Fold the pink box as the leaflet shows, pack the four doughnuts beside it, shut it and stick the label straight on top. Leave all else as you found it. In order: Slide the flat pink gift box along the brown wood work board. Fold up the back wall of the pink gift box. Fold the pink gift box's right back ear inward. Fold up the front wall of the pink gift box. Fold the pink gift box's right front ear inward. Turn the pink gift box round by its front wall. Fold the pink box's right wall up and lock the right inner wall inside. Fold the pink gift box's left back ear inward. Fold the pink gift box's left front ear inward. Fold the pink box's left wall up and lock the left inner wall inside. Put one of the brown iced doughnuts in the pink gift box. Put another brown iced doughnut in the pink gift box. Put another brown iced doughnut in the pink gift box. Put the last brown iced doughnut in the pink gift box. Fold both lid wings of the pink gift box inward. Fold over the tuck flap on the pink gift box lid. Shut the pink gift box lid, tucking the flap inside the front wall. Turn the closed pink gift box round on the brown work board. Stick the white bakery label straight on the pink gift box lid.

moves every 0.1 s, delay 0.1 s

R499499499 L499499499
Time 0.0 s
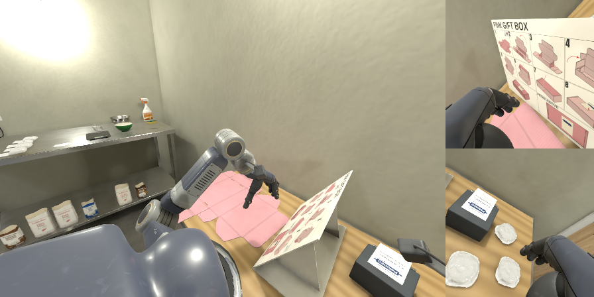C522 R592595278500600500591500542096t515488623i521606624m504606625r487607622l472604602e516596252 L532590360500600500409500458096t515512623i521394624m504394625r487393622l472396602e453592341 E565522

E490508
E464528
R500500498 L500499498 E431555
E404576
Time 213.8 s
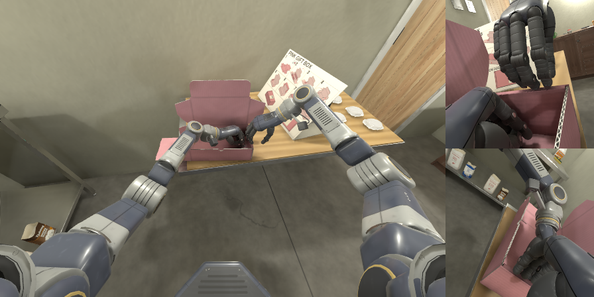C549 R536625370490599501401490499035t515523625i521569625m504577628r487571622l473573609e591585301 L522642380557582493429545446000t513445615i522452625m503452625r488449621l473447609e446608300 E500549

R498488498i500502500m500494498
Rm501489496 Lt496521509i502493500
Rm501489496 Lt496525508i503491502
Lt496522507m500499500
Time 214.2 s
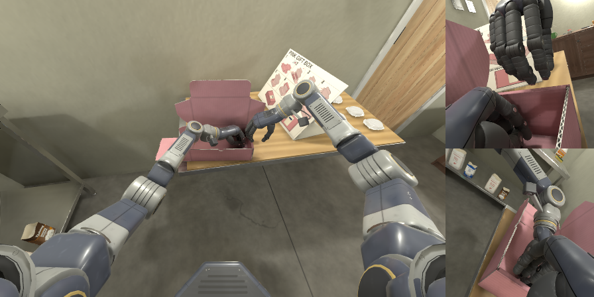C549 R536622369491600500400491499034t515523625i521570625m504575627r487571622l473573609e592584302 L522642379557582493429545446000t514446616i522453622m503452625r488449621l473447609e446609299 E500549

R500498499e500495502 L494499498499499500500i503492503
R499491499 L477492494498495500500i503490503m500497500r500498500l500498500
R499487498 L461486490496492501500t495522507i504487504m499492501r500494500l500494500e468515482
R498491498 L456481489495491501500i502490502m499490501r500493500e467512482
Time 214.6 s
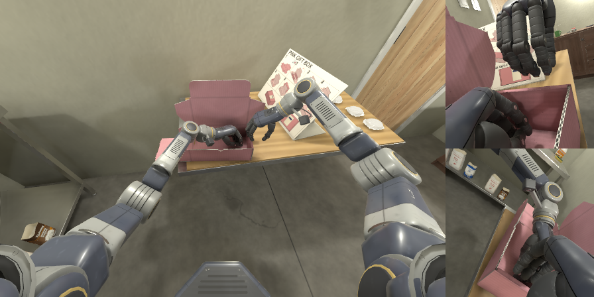C549 R536620369491600500400491499033t515523625i521570625m504571626r487571622l473573609e592582301 L515640378557582494431544442000t514457620i525446625m503451625r488448621l473446609e442611297 E500549

R499497499 L458478491495491501500t498508502i499493501m500492501r500493500l500494500e472508485
L462474494495491501500t501502501i498497500m501495500l500496500
L465469496495492501500t502501501i498498500m501496500r500496500l500495500
L467467497495492501500t503500501i498499500
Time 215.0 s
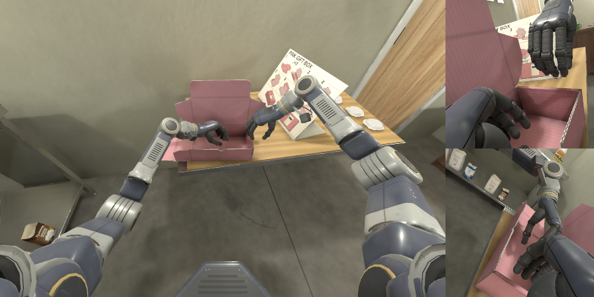C549 R536619369491600500400491499033t515523625i521570625m504571626r487571622l473573609e592581302 L498630375557582496440538430015t510470623i525438626m503441625r488440621l473439609e429615289 E500549

L466467498495491501500t502501501i499498500m500496500r500497500l500496500
L463470498495491501500t502501500i498499500
R494499500500502500500t500502499i500499500m500498499r500496500l500496500 L460476497495491501500t502502500i499498500m500497500r500497500l500497500
R475495506500509499500t501514497i500494499m500495499 L458483497495491501500i499499500m500498500
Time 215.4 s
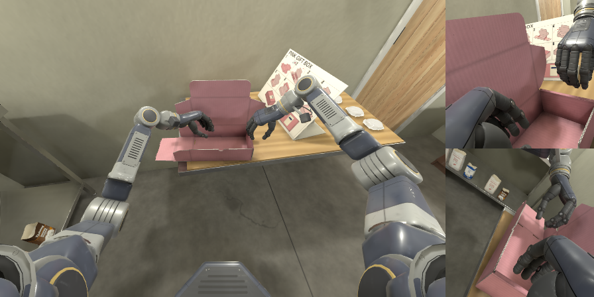C549 R536619369491600500400491500033t515523625i521570625m504571626r487571622l473573609e592581302 L483616374556583498450532420019t513471624i523436626m504437625r488437621l473434609e422614288 E500549

R458495512500514497500t500503500i500496500m500496500 L456488497495492501500t501503500i499497500m500497500r500496500l500497500e482494495
R451502514500516497500t501514497i500493499m500496499 L455493496495492501500e482494494
R455514513500517497500t499496501i500501500m500499500 L454496496495491501500t500503500i499497499m500497500r500496500l500497500
R467530509500518498500e485509505 L455496496495491502500t501501501
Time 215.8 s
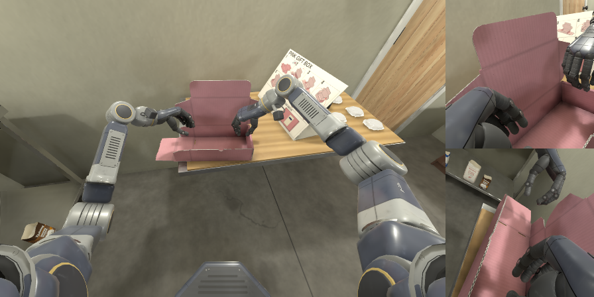C549 R519619375495600500402495520016t516534623i521564625m504566625r487567622l473570609e587580306 L464612373555584498461524411025t514473624i522433626m504434625r488433621l473431609e415613284 E500549

R478542507500517498500i500503501m500501501e489514500 L456496497495491502500t501503501i500497500m500497500r500497500l500497500
R485548505500517498500e489517499 L456496500495491501500t501502500
R489543503500515498500 L458498505495491501500t500503500i500497500m500496500r500497500l499497500
R494524501500509499500 L464502517495491501500
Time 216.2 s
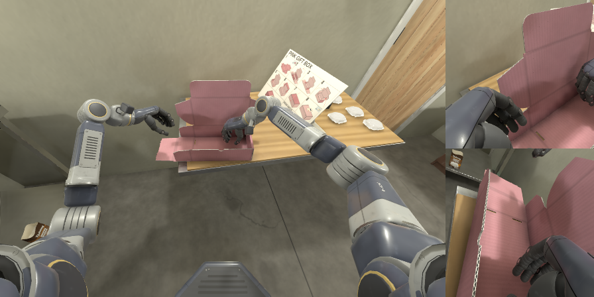C549 R510637378499600500410499544025t515527624i521567625m504567626r487567622l473569609e581585307 L444611373554584500473517405031t515476625i521430625m504431625r488430621l473428609e409611281 E500549

R499507500 L474507528495491502500t500503500i500497500m500496500r500497500l500496500
L487511536495491502500
L499514539495491502500t500504500i500497500m500497500r500497500l500497500
L511521535496491502500l500498500
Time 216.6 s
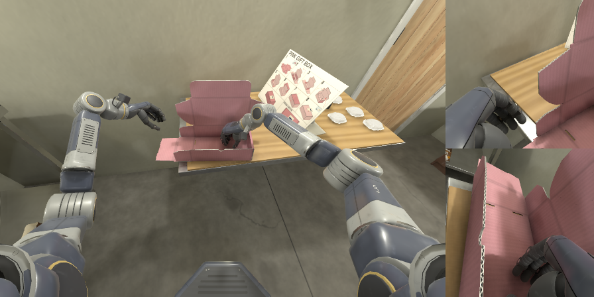C549 R509641378500600500413500549025t515527624i521567625m504567626r487567622l473569609e580588306 L434615386552585500486508401038t515479625i521427625m504426625r488426621l473424609e407604288 E500549

L521526526496491501500t500504500i500497500m500497500r500497500l500497500
L530530513496491501500
L531528503496492502500e511511499
L520516498498495501500
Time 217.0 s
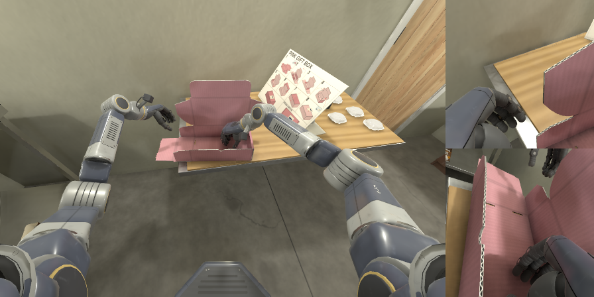C549 R509641378500600500413500549025t515527624i521567625m504567626r487567622l473569609e580588306 L443626396551586500499501400045t515483625i521424625m504423625r488423621l473421609e413602294 E500549

hold
hold
R500500499
hold
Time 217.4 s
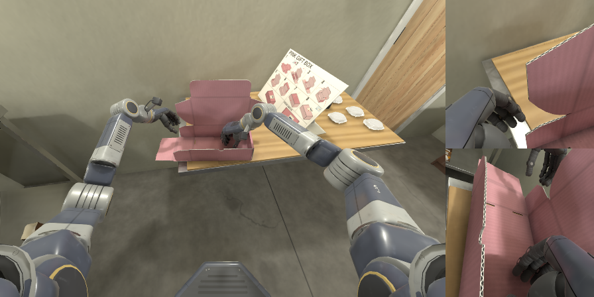C549 R509640378500600500413500549025t515527624i521567625m504567626r487567622l473569609e580588306 L446629396550586501502500400045t515483625i521424625m504423625r488423621l473421609e414604293 E500549

L501499499
L501498498
R501499498 L501497497
L501498497
hold
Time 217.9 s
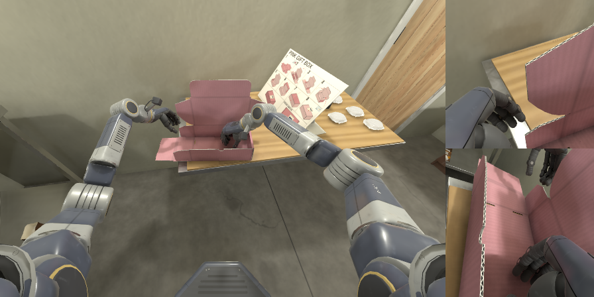C549 R509641378499600500413499549025t515527624i521567625m504567626r487567622l473569609e580588306 L446628395550586501502500400045t515483625i521424625m504423625r488423621l473421609e414604293 E500549

hold
R500501499 L501500499
R500511499 L505506499
R499520499 L509513497
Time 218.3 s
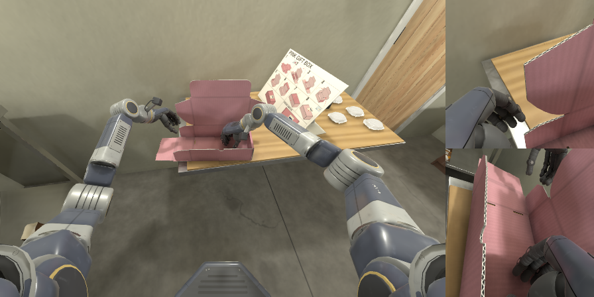C549 R509641378499600500413499549025t515527624i521567625m504567626r487567622l473569609e580588306 L447628395550586501502500400045t515483625i521424625m504423625r488423621l473421609e414604293 E500549

R500516499 L511517489502499501500
R501509499500500499500 L512516480505497501500
L511511475506496502500
L510505473506497503500
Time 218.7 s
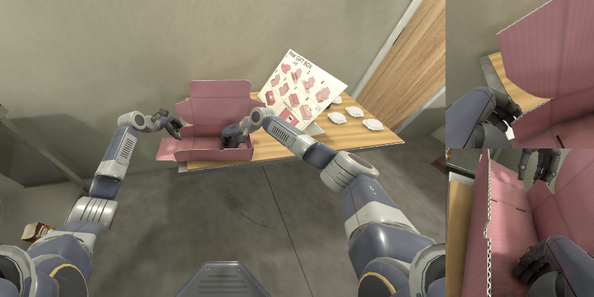C549 R508644379500600500413499549026t515526624i521567625m504566625r487567622l473569609e578590307 L451635390549587507505505400046t515483625i521423625m504423625r488423621l473421609e416611288 E500549

L514502474506497504500
L519501477506497505500
Rt500502501m500501500 L524500482505497505500i499503500
L528501488505498505500
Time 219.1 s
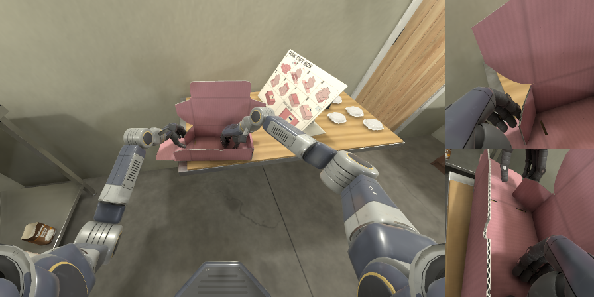C549 R508644379500600500413500549026t515526624i521567625m504566625r487567622l473569609e578590307 L457636380543589518509515402046t515483625i521421625m504423625r488423621l473421609e419622275 E500549

L530502495506498505500
R501510498t500502500 L529502501506498505500i500503500
L527502507506498504500i501502500e509500505
Rt499502500 L524502512506497504500e507497509
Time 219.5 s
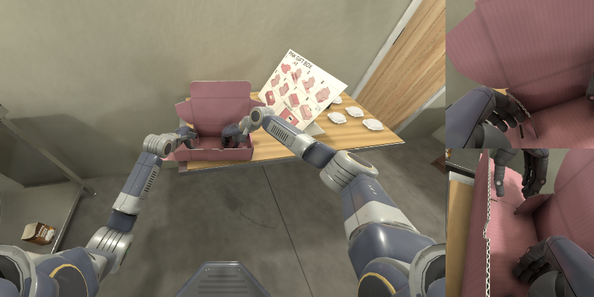C549 R509644379500600500413500549026t515527625i521567625m504567625r487567622l473569609e578590307 L469637379535590527511524404045t515484625i520425625m504423625r488423621l473421609e425626272 E500549

L519502516507497505500i501500500
L514501517506498505500i501499500
L507501511504499503500
L502500504i500498500m501499500
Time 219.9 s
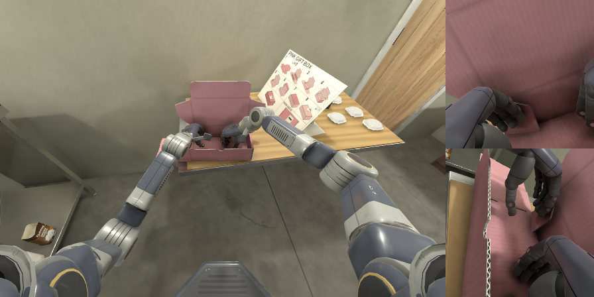C549 R508645379500600500413500549025t515527625i521567625m504567625r487567622l473569609e578590307 L476638386528589536513533407044t515484625i521425625m503424625r488423621l473421609e429625277 E500549

Rt499502499i500499500
hold
hold
Lm500498500
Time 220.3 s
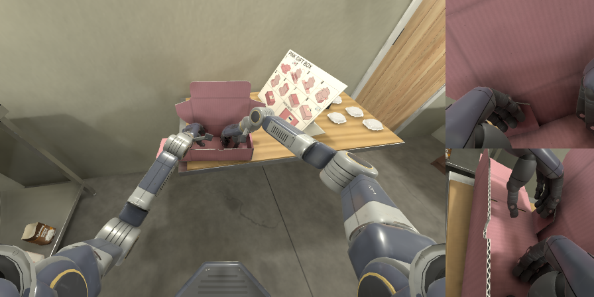C549 R508645379500600500413500549026t515526624i521567625m504567625r487567622l473569609e578590307 L477638386528589537513534407045t515484625i521423625m504424625r488423621l473421609e429624277 E500549

Ri501500500
Rt499503500 Lm500497500
hold
Rt499503500
Rt499503500 Lm500497501
hold
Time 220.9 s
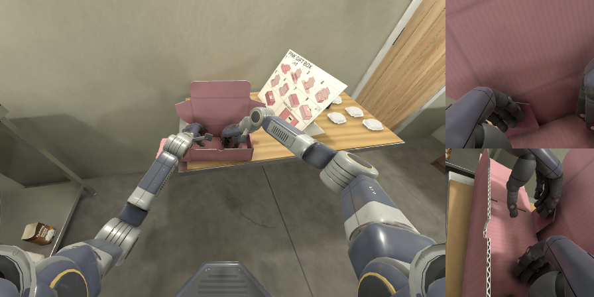C549 R508645379500600500413500549026t515526624i522567625m504567625r487567622l473569609e578590307 L476638386528589537513534407045t515484625i521423625m504424625r488423621l473421609e429624277 E500549

hold
L499499499
Rt498503500i499499500 L495494494497501502500
L491490488494502505500
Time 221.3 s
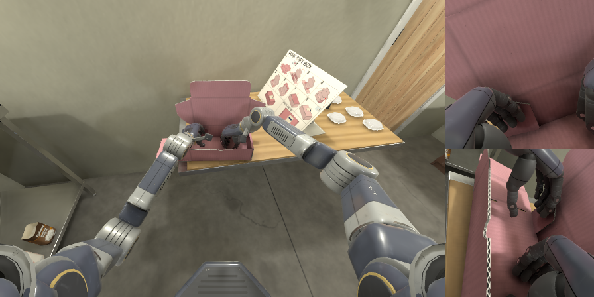C549 R508645379500600500413500549026t515527624i522567625m504567625r487567622l473569609e578590307 L476637386528589537513534407046t515484625i521423625m504423626r488423621l473421609e429625277 E500549

L490487485493502507500
L490486483493502507500t500504500i500495500m500496500r500495500l500496500
Rt499504500 L489477478496501506500t500512500i500485500m500489500r500487500l500490500
L487468472500500504500i500487500
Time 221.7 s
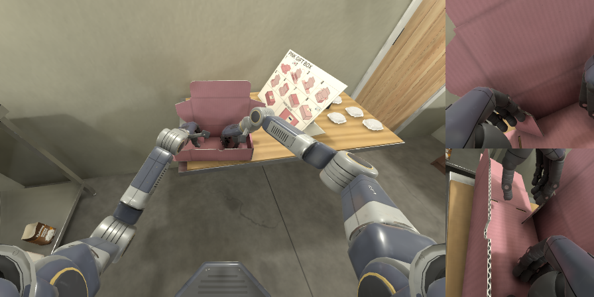C549 R508645379500600500413500549025t515526624i521567625m504567625r487567622l473569609e578590307 L472632379521594528508527404048t515484625i521422625m504420626r488422621l473420609e426623278 E500549

L484471465501500503500i500493500
L480479460501500503500l500497499
L477489457500500504500i500501500e498513469
Rt499503499i501500500 L475498457500500504500e504515461
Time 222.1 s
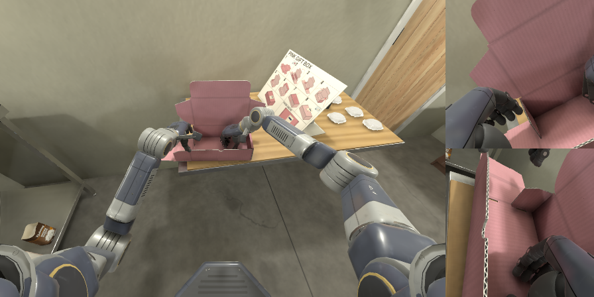C549 R508645379500600500413500549025t515527625i521566625m504567625r487567622l473569609e578590307 L465620365516595529506528404070t515495625i521410626m504411626r487410621l473410609e425626271 E500549

L476508459501500503500e518519451
L478517463501500503500e535519444
L486531476501500503500e548514447
L495542492500500503500
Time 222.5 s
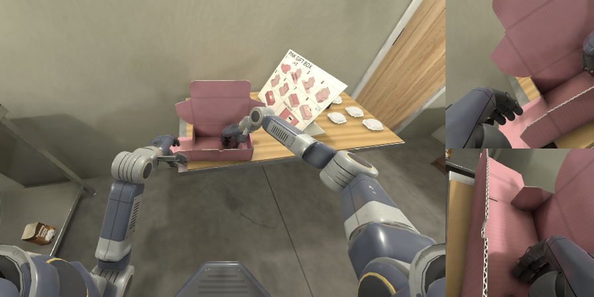C549 R509644379500600500413500549025t515527624i521566625m504567625r487567622l473569609e578590307 L454623347511595531505530405070t515496625i521411626m504410626r487410621l473409609e433633250 E500549

Ri500501501 L499537508499500500500
Rm500499500 L499523520498500496500
L500510526497500496500
L503502527496500498500
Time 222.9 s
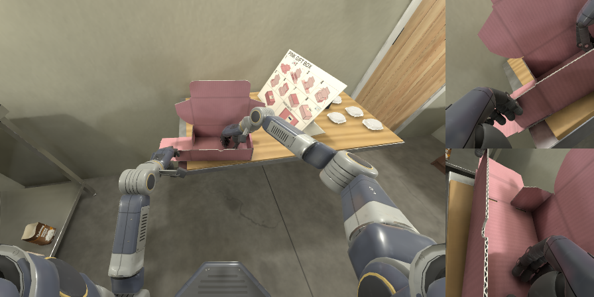C549 R508644380499600500413499549025t515527624i521566626m504567625r487567622l473569609e578590307 L453637349511595530505529405070t515496625i521411626m504410626r487410621l473409608e442635242 E500549

Ri500502500 L510499525496500500500m500500499
Rm500501500 L516498523497500500500
L522498518497501500500i500497500e482488532
Ri500502500 L525497513496501500500
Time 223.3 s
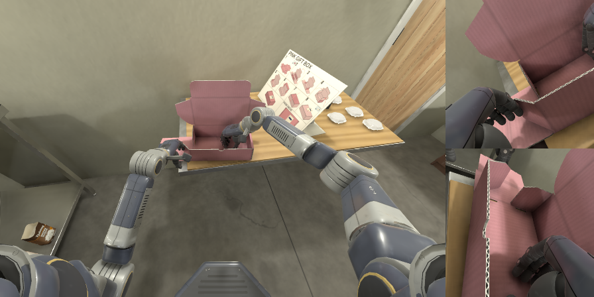C549 R509644379500600500413500549025t515527624i521566625m504566625r487567622l473569609e578590307 L457637360513596524505524403069t515496625i521413626m504411625r487410621l473409608e429631257 E500549

L527498505496500500500
L527499499497500499500i500498499
Rt499503500i500502501 L525499493497501500500
L523499488496501500500
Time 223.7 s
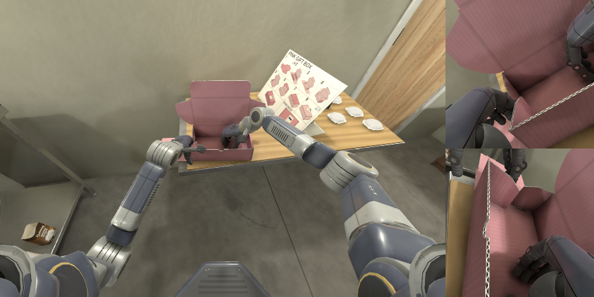C549 R509645379500600500413500549025t515527624i521567625m504567625r487567622l473569609e578590307 L468637362513597519505518402070t515496625i521410626m504411625r487410621l473409608e426628267 E500549

Rm500499500 L519498485496501500500i501499500
L513498485496501500500i501500500
L507499490
Li501502501
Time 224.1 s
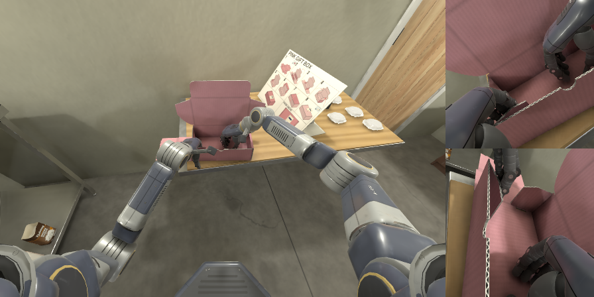C549 R508645379500600500413500549024t515527624i521566625m504567625r487567622l473569609e578590307 L476636356513598513504513401071t515496625i521408625m504411625r487410621l473409608e428628269 E500549

Rm500501500
Li500503501
Ri500503501 Li500503500
Li500503500
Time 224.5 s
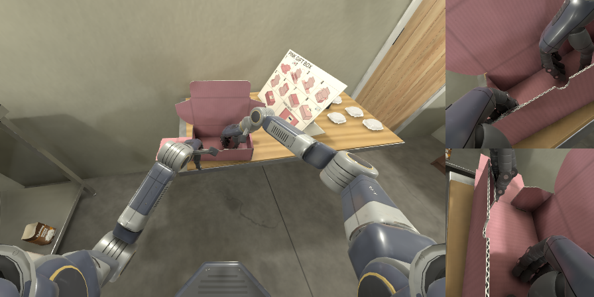C549 R508645379500600500413500549025t515527624i521566625m504567625r487567622l473569609e578590307 L477636355513598512503512401071t515496625i521409626m504411625r487410621l473409608e428628269 E500549

hold
hold
Ri500503500
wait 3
Rt499502500 Li499502500
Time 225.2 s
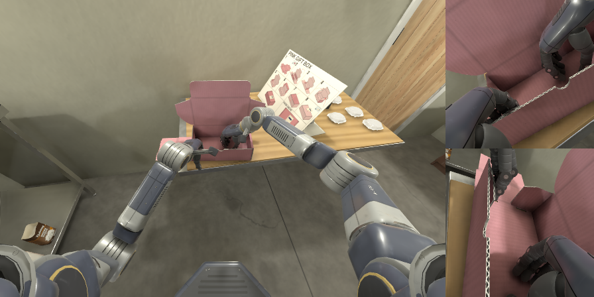C549 R508645379500600500413500549025t515527624i521567625m504567625r487567622l473569609e578590307 L476636355513598512503512401070t515496625i522411626m504411625r487410621l473409608e428628269 E500549

L500501500
L499502500
hold
Ri500502501
L500500500
L499499502
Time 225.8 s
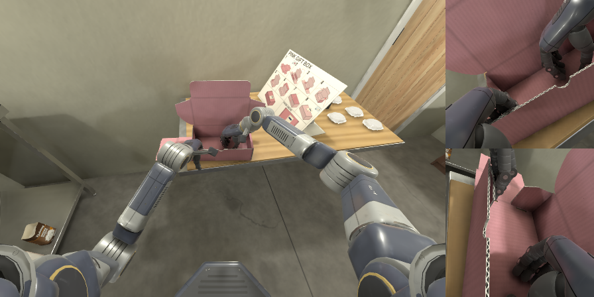C549 R508645379500600500413500549025t515527624i521567625m504567625r487567622l473569609e578590307 L476636356513598512503512401070t515496625i521411625m504411625r487410621l473409608e428628269 E500549

Rt499502500 L492492512503499503500
L484484521506499505500t500504500i500496500m500495501r500495500l500496498
L482475512511501504500t500513500i500486500m500487501r500489500l499490495e490496502
L482470497514503501500t501516498i501483498m500484500r500487500l500490495
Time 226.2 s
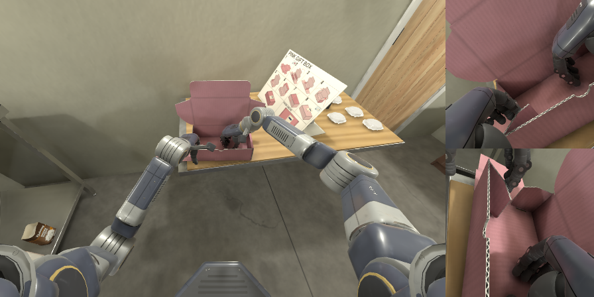C549 R508645379500600500413500549025t515527624i521567625m504567625r487567622l473569609e578590307 L472631361509598519503518402075t515498625i521409626m504408626r487407621l473408608e427626272 E500549

L476474488516504500500
L468481487516504500500i500497499r500494500l499493497
L462492487515504500500r500496500l499494497
L458501488515503500500l499495497
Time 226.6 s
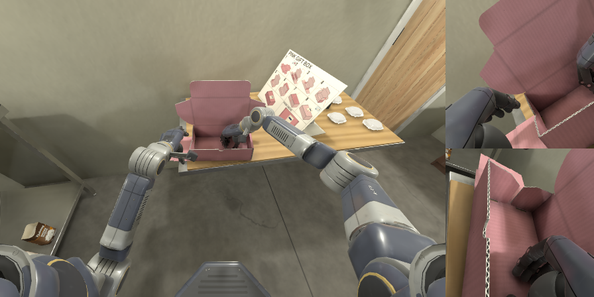C549 R509644379500600500413500549025t515527624i521567625m504567625r487567622l473569609e578590307 L460621357510591541497541409096t516512623i521396625m504394625r487395621l473399604e427631259 E500549

L458507488515503500500
L459510489515503500500
L465518490515503500500
Rt499501500 L472527489514503501500e545495486
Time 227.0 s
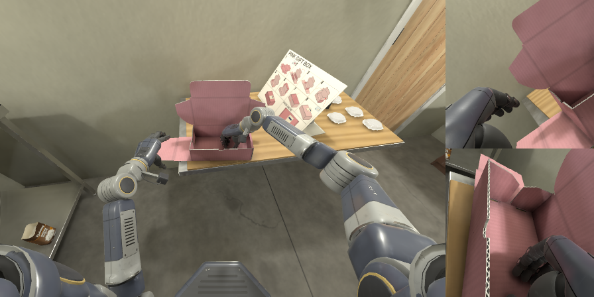C549 R508644380500600500413500549025t515527624i521567626m504567625r487567622l473569609e578590307 L442624353513579559494560421096t515512623i521395624m504394625r487393621l473398604e448635238 E500549

Ri500503500 L479536489514504501500e531494489
L487544490515504501500
L492548491516504500500
L495550491516504500500
